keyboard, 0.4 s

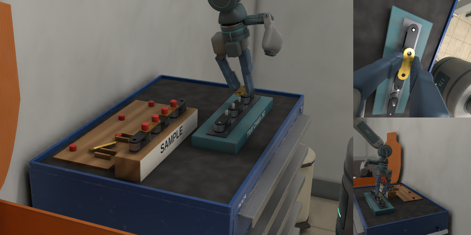R 183 468 1368, 25 97 5, 89 -22 -40, 20. Base. Camera 558, 0 38 93, 100 -1 0

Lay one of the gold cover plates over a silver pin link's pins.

> f1 s1 x20
